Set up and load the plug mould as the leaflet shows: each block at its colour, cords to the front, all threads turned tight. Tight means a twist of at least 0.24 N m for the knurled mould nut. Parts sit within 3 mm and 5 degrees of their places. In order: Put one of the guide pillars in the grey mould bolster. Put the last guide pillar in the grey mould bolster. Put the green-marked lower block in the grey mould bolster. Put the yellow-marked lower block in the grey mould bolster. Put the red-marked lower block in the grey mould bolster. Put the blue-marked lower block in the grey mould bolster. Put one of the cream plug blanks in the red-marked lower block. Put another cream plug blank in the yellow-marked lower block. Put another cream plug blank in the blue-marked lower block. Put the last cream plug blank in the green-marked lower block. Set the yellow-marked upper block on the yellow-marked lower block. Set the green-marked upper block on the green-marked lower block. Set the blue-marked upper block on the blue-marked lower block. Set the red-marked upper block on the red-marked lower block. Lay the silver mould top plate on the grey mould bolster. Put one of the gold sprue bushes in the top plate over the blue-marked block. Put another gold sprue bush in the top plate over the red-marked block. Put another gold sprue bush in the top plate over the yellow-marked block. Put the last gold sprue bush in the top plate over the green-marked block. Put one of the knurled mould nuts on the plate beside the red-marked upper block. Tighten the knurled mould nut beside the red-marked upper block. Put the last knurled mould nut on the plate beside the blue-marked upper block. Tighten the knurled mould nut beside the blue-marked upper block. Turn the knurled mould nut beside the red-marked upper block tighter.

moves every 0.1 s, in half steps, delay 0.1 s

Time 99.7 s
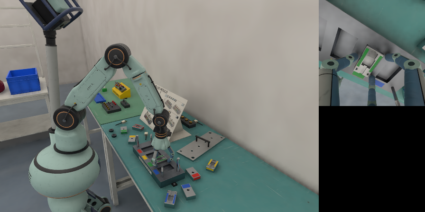C523 R499676485497600503548504412072t500456647i537522646m462522647e456540489

R500500502i508501502
R500486502
R502462502t500497500i508502501m498502500
R502430500i500501499
R516416498500498500500i496501499m498502500
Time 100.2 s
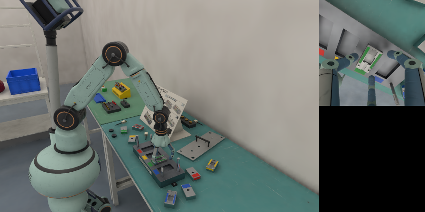C523 R499670486496600503548505412078t500455647i546523648m461522647e453537489

R548428499500490500500
R584450498500482500500i496500499
R614472497500476498500
R626492497498474498500
R630500496498474498500
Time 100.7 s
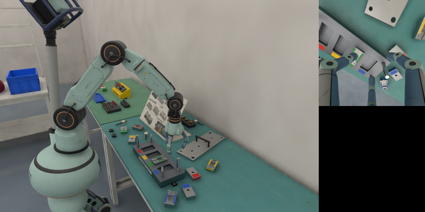C523 R519655485497600503560504420077t500453647i541523647m460523647e452536489

R632502496500474496500
R630502496500474496500
R626508497498474496500
R614520499498476496500
R604534497500480496500
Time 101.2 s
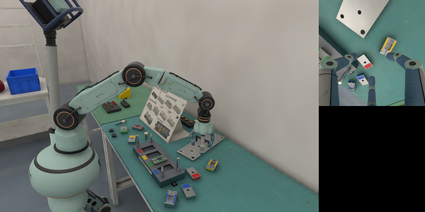C523 R554656484497600501578503438077t500453647i540523646m460523647e472560487

R580562498500484496500
R554586499500488496500
R530578499
R512554500
R504528500
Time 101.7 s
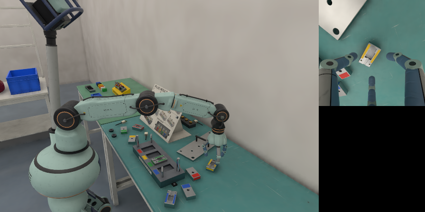C523 R570674484499600501585501447077t500453647i540523646m460523647e485596485

hold
hold
hold
hold
R498508500
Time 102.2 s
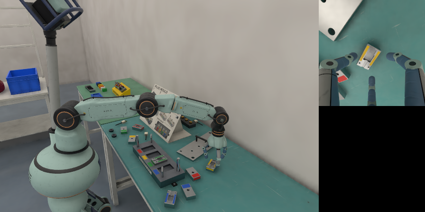C523 R570675484499600501585501447077t500453647i540523646m460523647e485597485

R498518500498498500500
R498530500
R500538500500500498500
R500534500
R500522500
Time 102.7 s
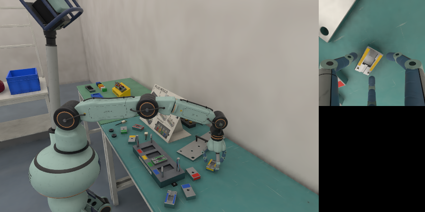C523 R570682484500600500585500447077t500453647i540523646m460523647e485599486

R500510500
hold
hold
Rt500506500i495497500m505497500
Rt500512500i490494500m510494500
Rt500512500i490494500m510494500
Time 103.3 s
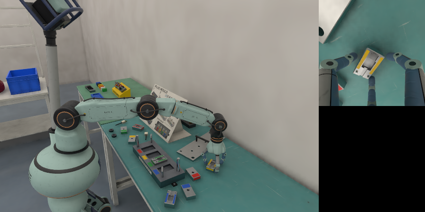C523 R570685484500600500585500447076t500454647i540523646m460523647e485600486

Rt500512500i490494500m511494500
Rt500500499i500499500m511494500
Ri502500500m511493500
Rt500512496i489492496m508492496
Rt500522494i477486491m518487490
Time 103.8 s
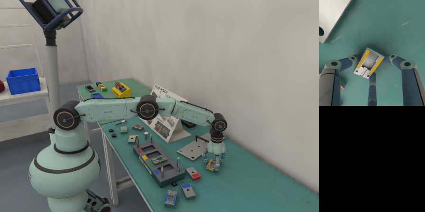C523 R570684484500600500585500447056t500461647i532519647m474518648e485600485

Rt500530490i470482486m525483484
Ri479483489m521483487
Rt500531488i489482492m514481490
Rt500529489i496482495m506481494
Ri496481495m505480494
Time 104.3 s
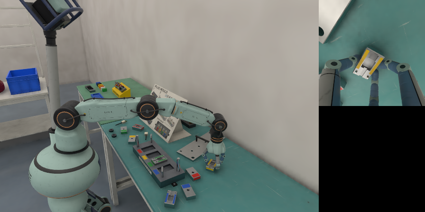C523 R570685484500600500585500447036t500463647i513517642m488516642e485600485

R500498500
R500484500i496480494m504479494
R498466500i497480494m503479494
R496438502i487485490m512484490
R486422502500502500500
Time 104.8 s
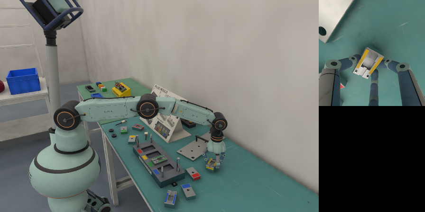C523 R570682484500600500585500447037t500462647i514516643m488516642e485597486

R458432509500508500500
R430454514500514500500
R407472521500516502500i491484493m510484492
R387484525500520502500
R375492525500522502500
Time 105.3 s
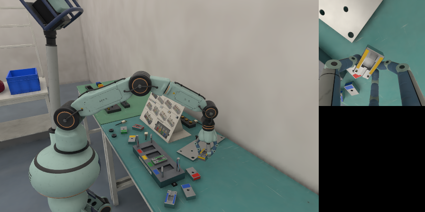C523 R556668487501600500580499440035t500463647i511516641m490516641e477568489

R373494525500524502500
R377496525500524504500m508483492
R377496525500522504500
R375498525500522502500
R377498525502524502500
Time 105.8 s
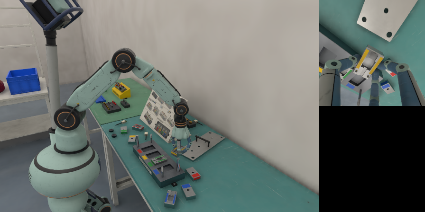C523 R522667494501600499565499424034t500463647i511516641m490516641e459543494

R381500525502522504500
R393506523500520504500
R418516516500516502500i493483493
R456522509500508502500
R484518502
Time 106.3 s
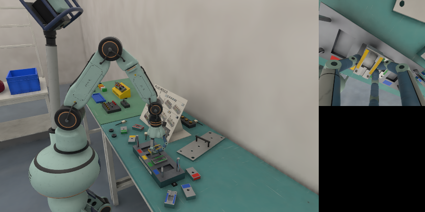C523 R493670500501600499549499413034t500462647i511516641m490516641e446533497

R496506500m507482492
hold
hold
hold
R502498500502500502500
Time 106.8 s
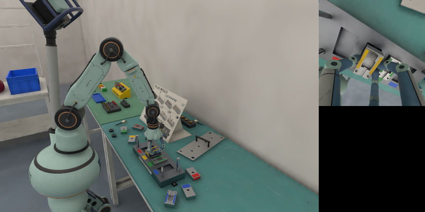C523 R490672500500600499548499412034t500462647i511516641m490516641e447534498

R500500502506502504500
R500502502510504506500
R502504502i494482493m507481493
R500506502
R498506500
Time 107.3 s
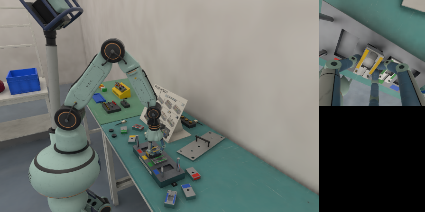C523 R491674501497600504546505411034t500462647i511516641m490516641e449535497

R498506500
R500506500
R500506500
R500508502
R500504500
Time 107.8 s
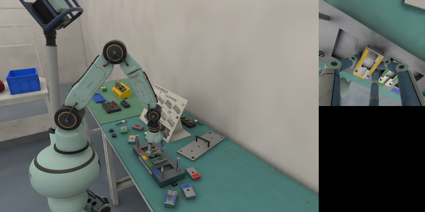C523 R491676501497600504546505411034t500462647i511516641m490516642e451537497

R498502500
hold
hold
R500496500i495481494m506481492
hold
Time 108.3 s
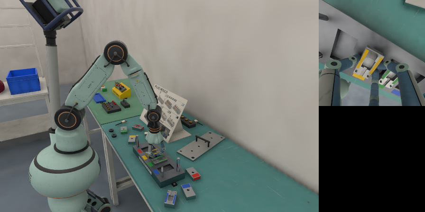C523 R491677501497600504546505411034t500462647i511516641m490516642e452537497

hold
hold
R500500500t500524492i494486495m506486494
Rt500510498i498495498m502495498
Rt500499500i501500500m499500500
Rt500497500i503501500m497501500
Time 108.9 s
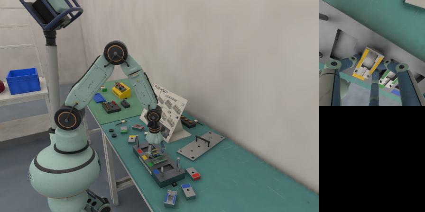C523 R491677501497600504546505411035t500462647i511516642m490516642e452537497

Rt500495500i504501500m496501500
Rt500488500i521508503m478508503
Rt500490500i526510504m472508504
Rt500497500i523505504m474505504
Rt500505499i515504502m485504502
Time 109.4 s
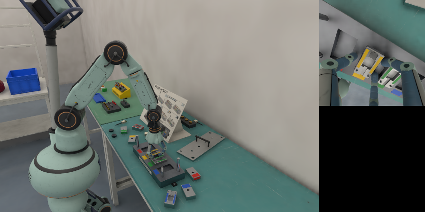C523 R491677501497600504546505411062t500451647i526522644m474522644e452537497

Rt500506500i511501502m490500502
Ri510500502m493500501
Rt500501500i509499502m493499501
Rm495499501
Ri507499501
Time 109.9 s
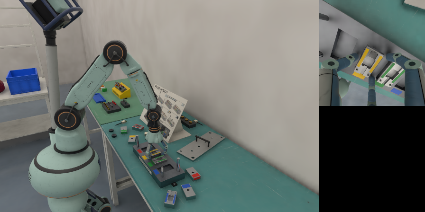C523 R491676500498600504546504411075t500456647i539523646m459523646e451537497

Ri506499501m499499501
R500504502i505499501
R498492502i504499501m500499501
R498476502t500497500i505501501m498501500
R500448502i500502500m501501500
R498428506500496500500i497502499m502501499
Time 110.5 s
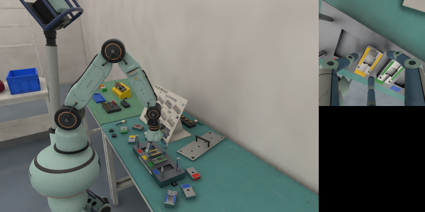C523 R490672501497600504546505411080t500455647i545522648m457522647e449535497

R489436530500478500500i496501499m502501499
R480454563500460500500
R473474593500442498500
R467488613502428496500
R463496621502420498500
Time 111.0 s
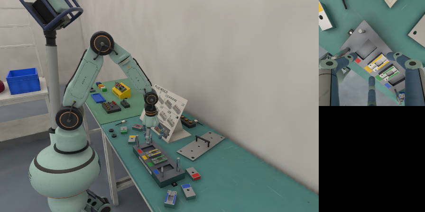C523 R484659520498600503579503439078t500453647i541524647m459524646e435527503

R463498625502418498500
R463500625502420498500
R461502623502420498500
R461500625502420498500
R461500625502420500500
